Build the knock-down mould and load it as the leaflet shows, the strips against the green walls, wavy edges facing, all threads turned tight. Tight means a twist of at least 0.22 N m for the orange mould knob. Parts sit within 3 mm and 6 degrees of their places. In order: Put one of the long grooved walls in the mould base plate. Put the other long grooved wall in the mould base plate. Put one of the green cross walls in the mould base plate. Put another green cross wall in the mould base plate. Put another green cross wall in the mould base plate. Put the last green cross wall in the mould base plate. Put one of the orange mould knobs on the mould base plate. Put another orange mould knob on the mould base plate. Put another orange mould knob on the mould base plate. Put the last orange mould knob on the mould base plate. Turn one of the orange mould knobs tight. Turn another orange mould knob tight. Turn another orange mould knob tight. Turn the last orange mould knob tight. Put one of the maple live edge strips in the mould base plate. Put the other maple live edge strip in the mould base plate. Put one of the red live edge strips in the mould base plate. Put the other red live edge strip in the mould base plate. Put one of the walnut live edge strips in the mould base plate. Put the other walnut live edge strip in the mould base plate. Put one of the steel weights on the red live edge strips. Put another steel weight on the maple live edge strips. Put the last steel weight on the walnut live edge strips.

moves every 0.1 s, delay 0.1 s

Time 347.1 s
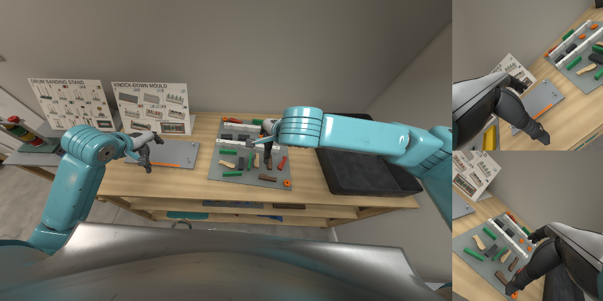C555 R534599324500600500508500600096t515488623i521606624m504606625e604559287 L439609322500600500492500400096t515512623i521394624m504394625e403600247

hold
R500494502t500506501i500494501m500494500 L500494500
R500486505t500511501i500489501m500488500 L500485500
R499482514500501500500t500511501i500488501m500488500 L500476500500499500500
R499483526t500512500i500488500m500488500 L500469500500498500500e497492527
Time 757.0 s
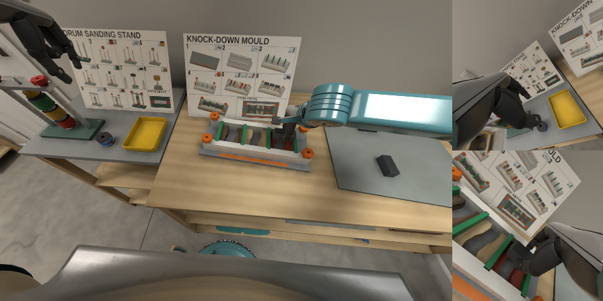C555 R551595334499600500519501598012t515527624i515565625m506545563e614539279 L418541332500600501517501401026t515482624i515424625m506457574e372525264

R499503499502499498500
R499503499
R499505499501500499500
R499508500
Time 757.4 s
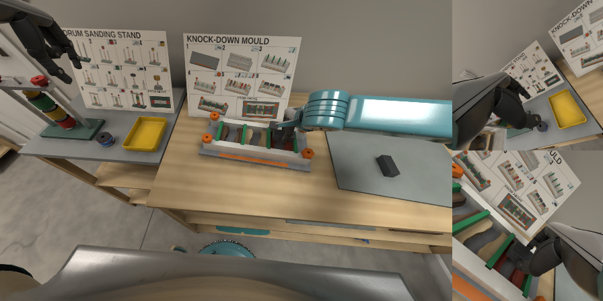C555 R551597333502600502519498598012t514528624i515565625m506545563e613540279 L418541332500600501517501401026t515482624i515424625m506457574e372525264

R500509500
R501507500
R501505500
R500503500
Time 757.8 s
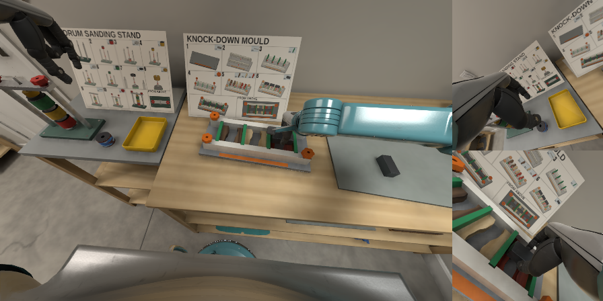C555 R551600333503600502519497598012t514528624i515565625m506545563e613542280 L418541332500600501517501401026t515482624i515424625m506457574e372525264

hold
hold
hold
R500500500t500508498i501492498
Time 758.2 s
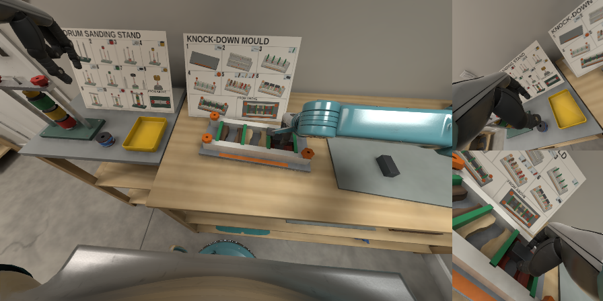C555 R551602333502600502519497598012t514528624i515565625m506545563e613543280 L418541332500600501517501401026t515482624i515424625m506457574e372525264

Rt501500500i500499500
R500499499t500499500i500501500
Rt500498500i500501500
Rt500498500i500502500
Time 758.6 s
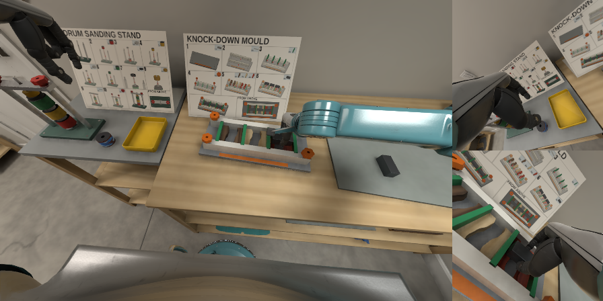C555 R551601333502600503519497598015t514526624i515567626m506545563e613543280 L418541332500600501517501401026t515482624i515424625m506457574e372525264

R500499500t500497500i500502500
R500494500t500493500i500507500m500499504
R500489500m500498507
R500486500t501496500m500498507
R501485500m500500506
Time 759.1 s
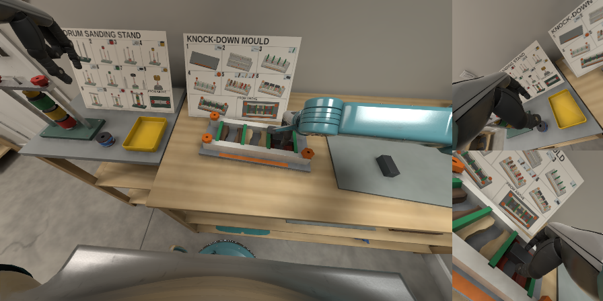C555 R551599333502600503519497598023t514520624i515573626m506543567e613541280 L418541332500600501517501401026t515482624i515424625m506457574e372525264

R506484502m500501504
R514485503m500501503e510488491
R525489506499499500500
R535494508
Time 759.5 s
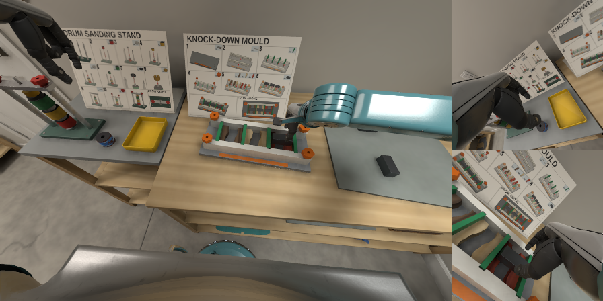C555 R554593334502600503519497598025t515519624i515575626m506543573e615538278 L418541332500600501517501401026t515482624i515424625m506457574e372525264

R545498511m500500501
R553499513
R559500514500499501500
R562500515e518497470
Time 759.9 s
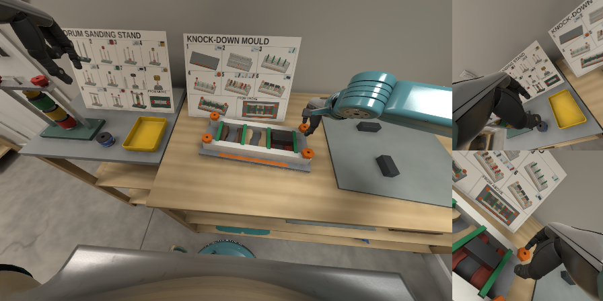C555 R572591338502600501518498598025t515519624i515575626m506543574e624537267 L418541332500600501517501401026t515482624i515424625m506457574e372525264

R564500515500499500500e514496474
R565499515500499500500e510498480
R565500515499499500500e507500485
R564500515500499500500e504500491
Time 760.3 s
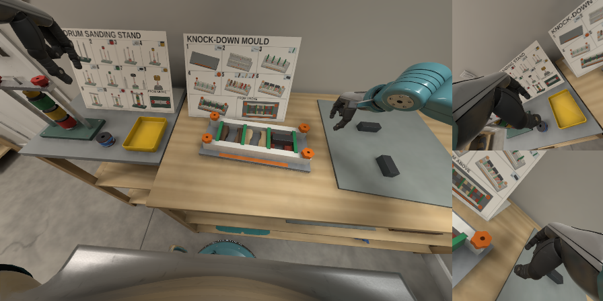C555 R599591344501600501516499599025t515519624i515575626m506543574e630536256 L418541332500600501517501401026t515482624i515424625m506457574e372525264

R564500515500499500500
R562500515500499500500
R557501514500499500500
R552503513500499500500
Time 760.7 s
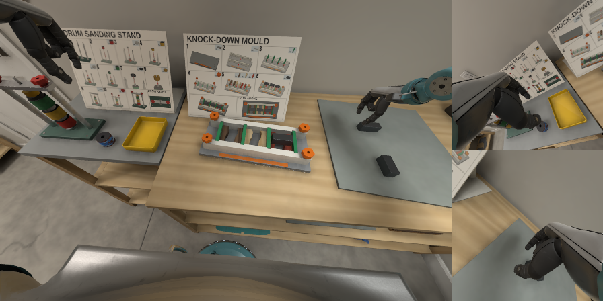C555 R626591351500600500515500599025t515519624i515575626m506543574e631536255 L418541332500600501517501401026t515482624i515424625m506457574e372525264

R543508510
R533513508
R520517504
R509519501
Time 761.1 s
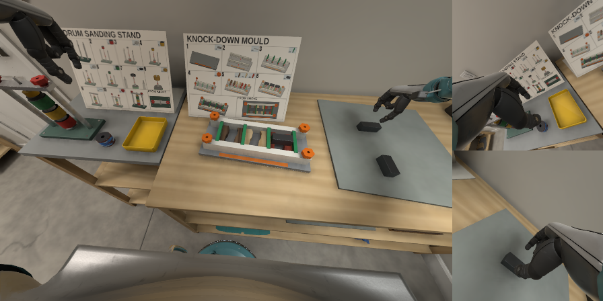C555 R644594355499600500514500599025t515519624i515575626m506543574e627539261 L418541332500600501517501401026t515482624i515424625m506457574e372525264

R503513501
hold
R500501500
hold
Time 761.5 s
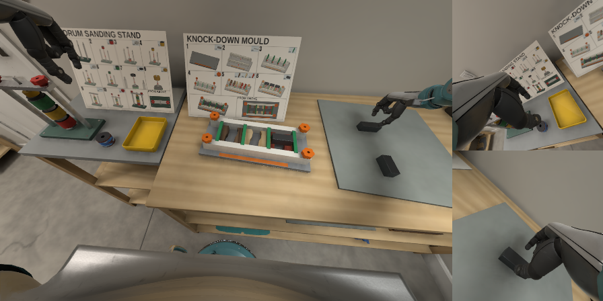C555 R647599355500600500514500599025t515519624i515575626m506543574e626541263 L418541332500600501517501401026t515482624i515424625m506457574e372525264

hold
hold
hold
R500512500500499500500
R500523500
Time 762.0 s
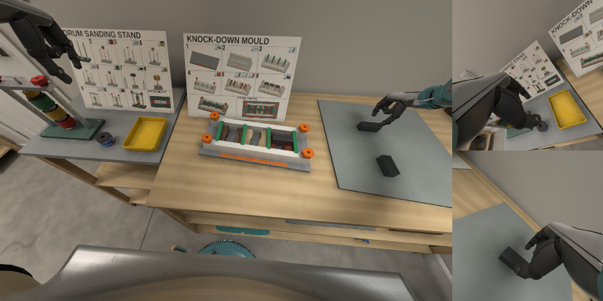C555 R647599355500600500514500599025t515519624i515575626m506543574e626541263 L418541332500600501517501401026t515482624i515424625m506457574e372525264

R500525500
R501519500
R500511499
hold
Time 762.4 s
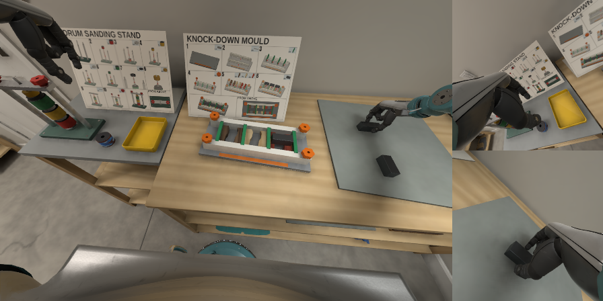C555 R647609355500600500513500599025t515519624i515575626m506543574e625546264 L418541332500600501517501401026t515482624i515424625m506457574e372525264

hold
hold
Rt500503500i500496500
Rt500505500i500494500
Ri500494500
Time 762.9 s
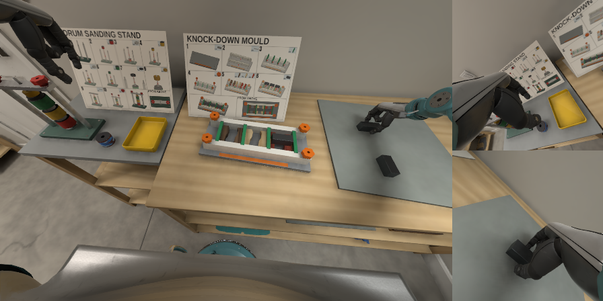C555 R647610355500600500513500599024t515519624i515574626m506543574e625546264 L418541332500600501517501401026t515482624i515424625m506457574e372525264

Rt500504500i500493500
Rt500504500i500493500
Ri500498499
Rt500504500i500499499
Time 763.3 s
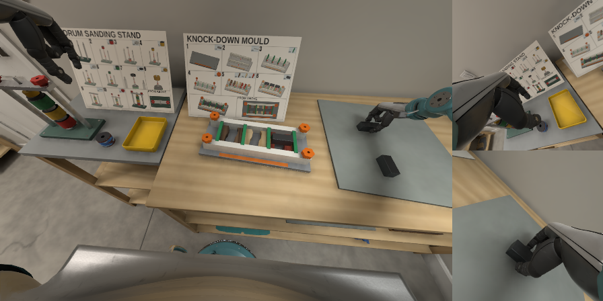C555 R647609355500600500513500599016t515525624i515568626m506543574e625546264 L418541332500600501517501401026t515482624i515424625m506457574e372525264

Rt500504500
R500500500t500501500i501497500
Rt500506498i501490498m500500498
Rt501512497i502485496m500500497
Rt501515496i502484495m500500497
R500499500t501515496i502484495m500500497
R500494500m500500497e501493500
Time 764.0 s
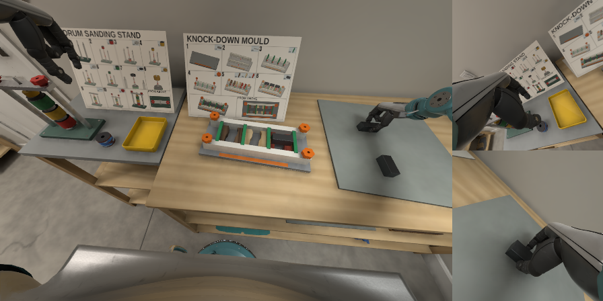C555 R647610355500600500513500599012t515528624i515565625m507544571e625546264 L418541332500600501517501401026t515482624i515424625m506457574e372525264

R500487500m500500497
R500482500m500500497
R500480500
R499478500m500500497
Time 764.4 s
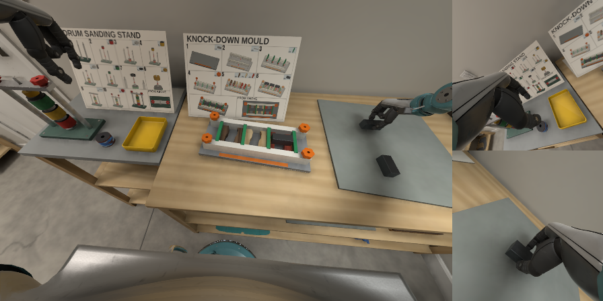C555 R647605355500600500513500599012t515528624i515565625m507544568e626543263 L418541332500600501517501401026t515482624i515424625m506457574e372525264

R497475500
R490471499m500500497
R480469497
R466476494500501500500
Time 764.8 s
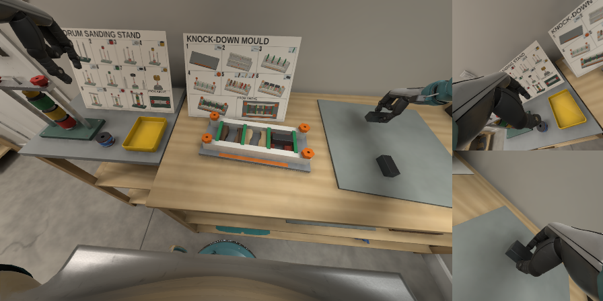C555 R644594355500600500513500599012t515528624i515565625m507544564e627539261 L418541332500600501517501401026t515482624i515424625m506457574e372525264

R453485492m500501499
R443493491
R438496491500501501500e502494496
R435498490e499495502
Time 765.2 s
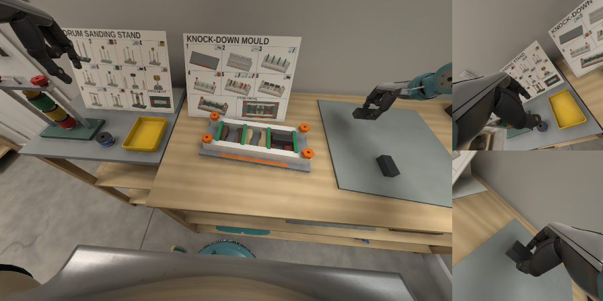C555 R623589352501600500514500599012t515528624i515565625m507545563e630536256 L418541332500600501517501401026t515482624i515424625m506457574e372525264

R434498490e496497508
R434499490499501501500e493498514
R435500490e491499518
R435499490500501500500e488499522
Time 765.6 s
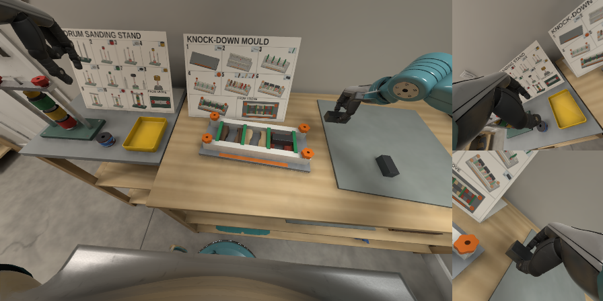C555 R596589348500600500516500599012t515528624i515565625m507545563e629535259 L418541332500600501517501401026t515482624i515424625m506457574e372525264

R435498490500502500500e483499528
R435498490e479498531
R436499490e473499534
R437499490500501500500e470499534
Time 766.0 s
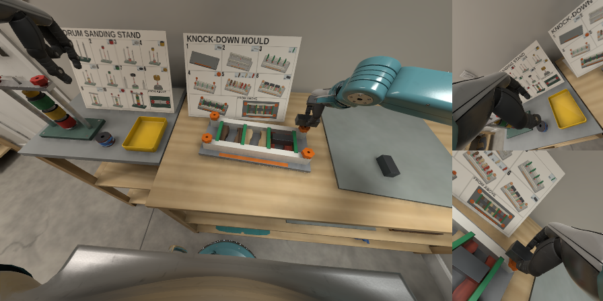C555 R568589343500600500518500598012t515528624i515565625m507545563e622534270 L418541332500600501517501401026t515482624i515424625m506457574e372525264

R438499490e465500535
R442499491e463500532
R449499493e464500527
R457501493500501501500e469501521
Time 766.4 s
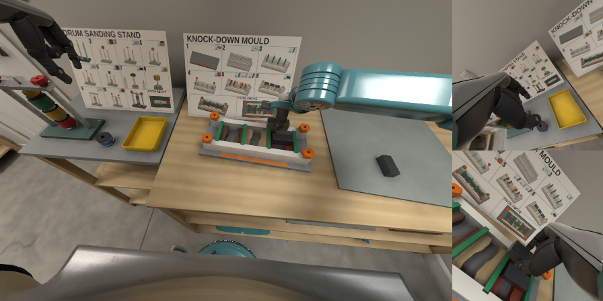C555 R543589340501600500518500598012t515528624i515565625m507545563e608535284 L418541332500600501517501401026t515482624i515424625m506457574e372525264

R465505494e472503517
R476510496
R487512498
R495510499
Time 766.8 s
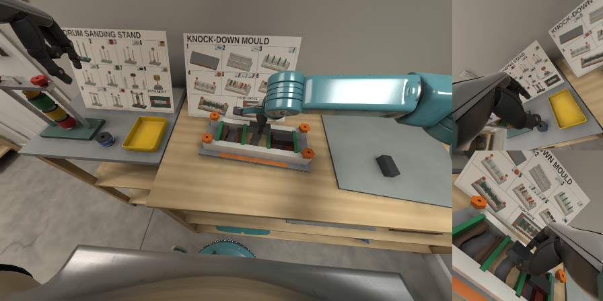C555 R530592338500600500519500598012t515528624i515565625m507545563e596536292 L418541332500600501517501401026t515482624i515424625m506457574e372525264

R499506500
hold
hold
hold
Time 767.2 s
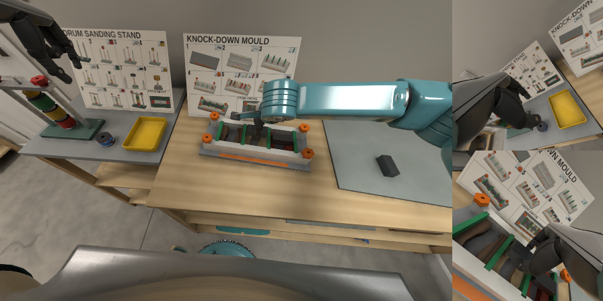C555 R529595338500600500519500598012t515528624i515565625m507545563e595538293 L418541332500600501517501401026t515482624i515424625m506457574e372525264

R500499499
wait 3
R500500500
R500502500501500501500
R501503499
R501503499502499501500
